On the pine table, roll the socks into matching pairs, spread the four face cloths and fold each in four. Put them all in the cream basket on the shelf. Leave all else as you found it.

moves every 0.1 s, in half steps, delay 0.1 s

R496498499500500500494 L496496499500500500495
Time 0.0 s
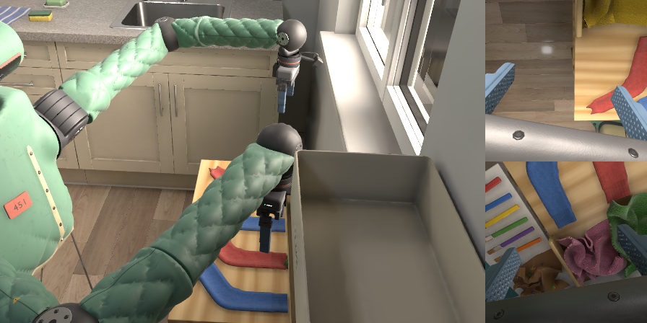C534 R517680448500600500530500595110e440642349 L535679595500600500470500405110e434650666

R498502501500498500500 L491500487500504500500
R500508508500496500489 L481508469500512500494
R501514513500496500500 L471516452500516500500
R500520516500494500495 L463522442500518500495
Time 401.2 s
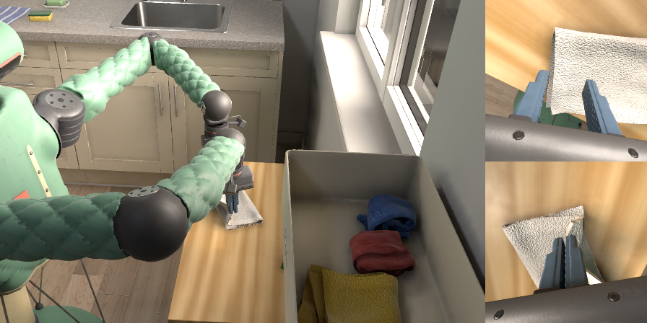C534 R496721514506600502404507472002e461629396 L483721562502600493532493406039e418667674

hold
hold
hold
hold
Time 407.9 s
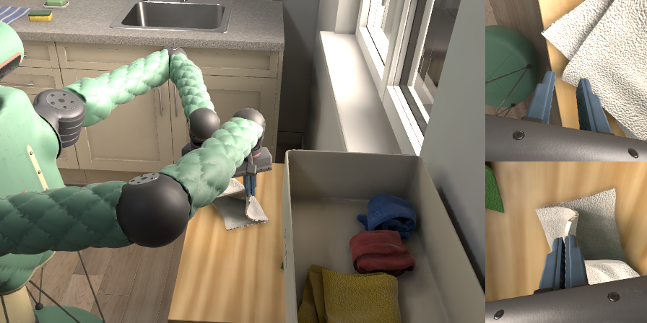C534 R507709518506600502404507472002e461626401 L471726546494600500592506460025e437675665

L499518498
L496510499
L496504499
L499504498500500500492
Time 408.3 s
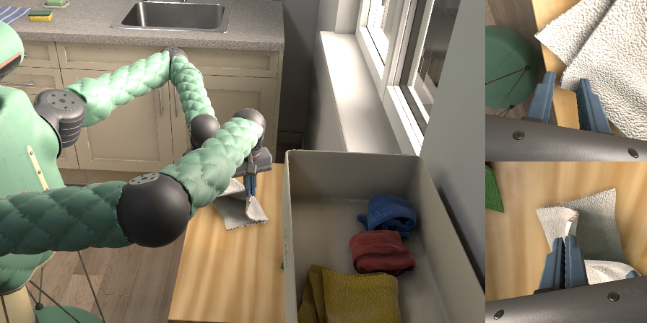C534 R507709518506600502404507472002e461626401 L471730546494600500592506460025e437676665

L501504496
L503504497502500500484
L505504497
L505504495500500502495
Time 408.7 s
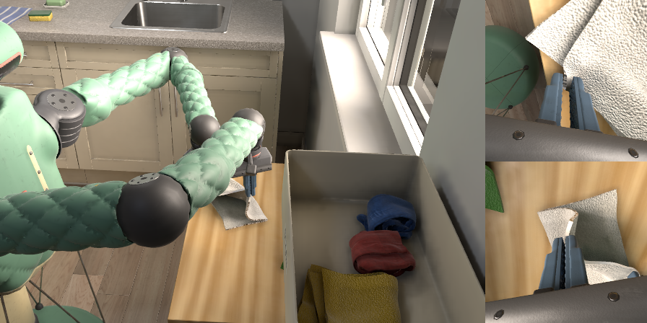C534 R507709518506600502404507472002e461626401 L472730546494600500592505460009e438677665

L507504496
L505502495500500500500
L505504495
L505502497
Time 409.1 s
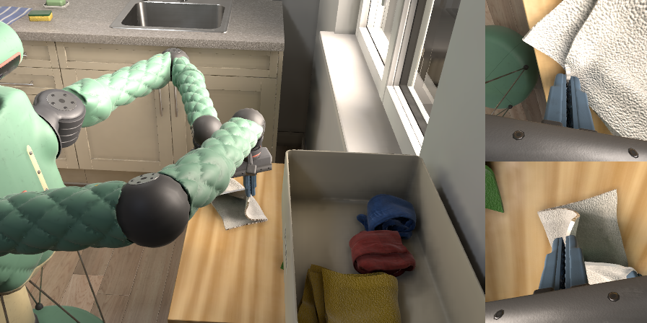C534 R507709518506600502404507472002e461626401 L474730545494600500592506460003e439677664

L505494505500506500500
L505484514498514500500
L505474522498518500500
L505468524498516500500
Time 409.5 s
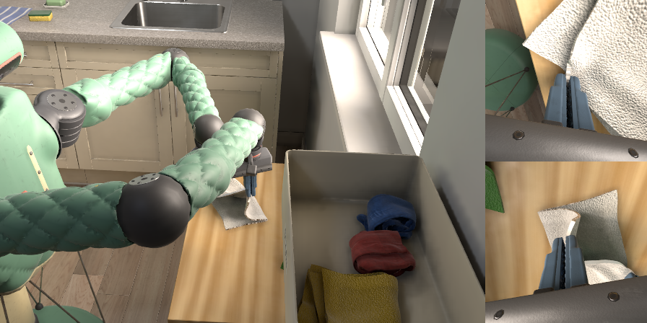C534 R507709518506600502404507472002e461626401 L475729546494600501590506456002e438677665

L500478516500510500500
L499490506
L499496498
hold
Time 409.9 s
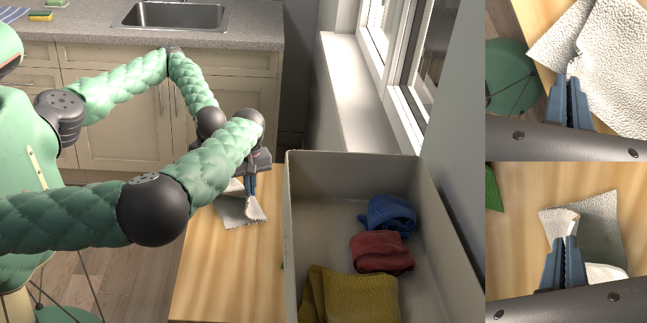C534 R507709518506600502404507472002e461626401 L476725550494600500586506449002e435674667

hold
hold
L503482513500510500500
L508468525498518500500
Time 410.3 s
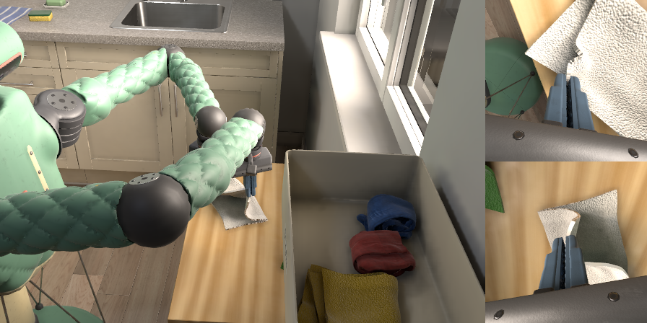C534 R507709518506600502404507472002e461626401 L476725550494600501586506449002e435674667

L512458534498522500500
L514456534500524500500
L521454532500520500500
L523456524500516500500
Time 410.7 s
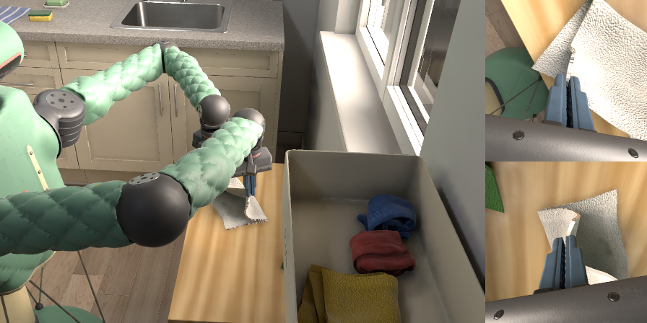C534 R507709518506600502404507472002e461626401 L479717557494600501576505435002e429670670

L522462520500514500500
L519466515500514500500
L511478507
L502492500500504500500
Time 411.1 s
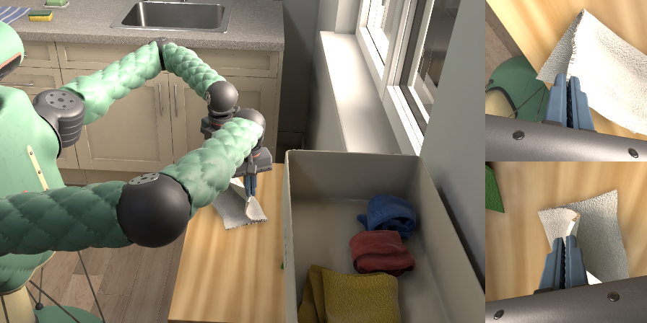C534 R507709518506600502404507472002e461626401 L483710561494600501570505429002e428669670

hold
hold
hold
hold
R489502495 L490502498
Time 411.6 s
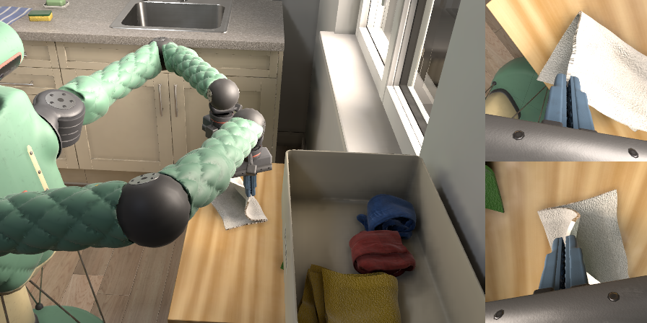C534 R507709518506600502404507472002e461626401 L484710561494600501569505428002e428669670

R479510493 L483508496
R471516491 L477514492
R467522490 L473520491
R464534487 L469534490
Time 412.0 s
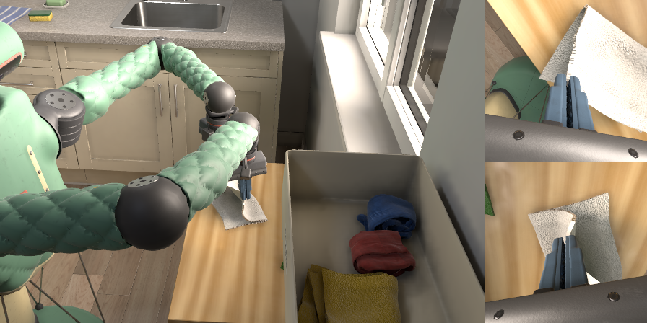C534 R503712517506600502404507472002e461626399 L481712560494600501569505428002e427669671

R460546486 L465544490
R462548487 L469546490
R469546490 L475544492
R479538495 L483536496
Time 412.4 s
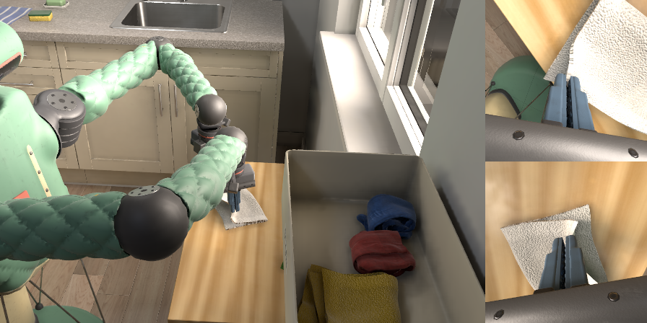C534 R496722514507600502404507472002e461629396 L475722559494600501569505428002e425670672

R486526497 L488524497
R490516498 L492516498
R495510497 L495510497
R497506497
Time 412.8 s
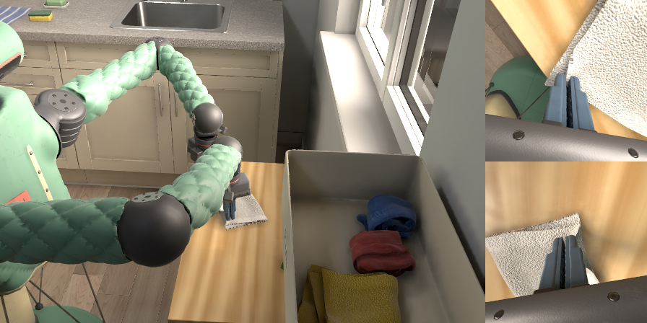C534 R494727514506600502404507472002e462632396 L473727558494600501569505428002e424670672

hold
hold
hold
R496494499500500500510 L496496501500500500506
R494492499500500500516 L496494501500500500514
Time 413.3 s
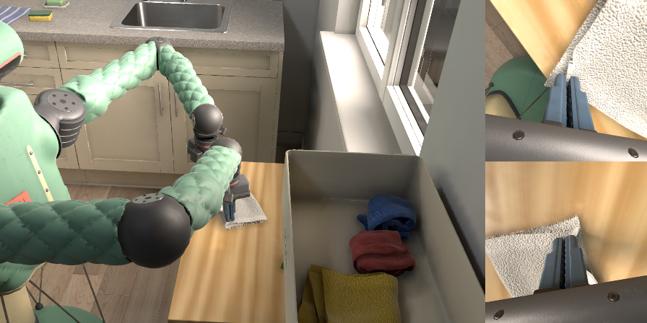C534 R494728514506600502404507472002e462632396 L473728558494600501569505428002e424670672

R492492498 L493490502
R490490498500500500512 L493488504500500500525
R491486496 L492486506
R489482495500500500507 L490484506500500500506
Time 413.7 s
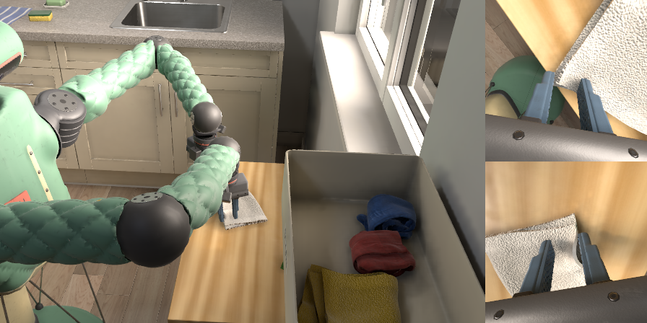C534 R492727513506600502404506472029e461632396 L472727559493600501569505428027e423669672

R488478497 L491478504
R490476498 L493476502
R495482497 L496482501
hold
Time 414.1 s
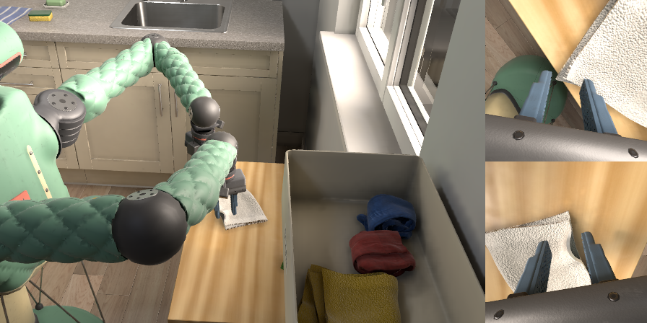C534 R491723513506600502404506472036e460629395 L471723560493600501569505428033e421668673

R498496500
hold
hold
hold
R492480490502492492506e493486488 L506486499499508498503
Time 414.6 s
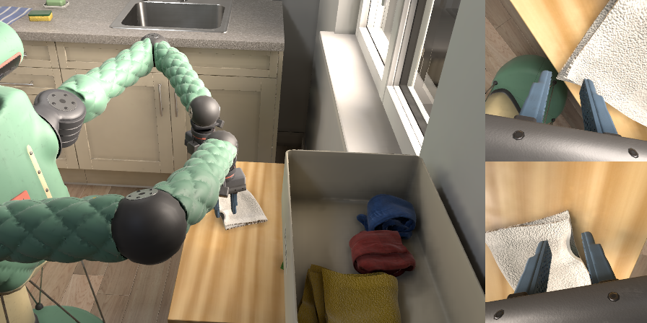C534 R491723513506600502404506472036e460629394 L471723560493600501569505428033e421668673

R486464482506486485512 L516478502495518497506
R477456476507482481500 L518476502495520497500
R473464475509482482508 L518482502495520497500
R475478477513482481500 L518488502497516497500
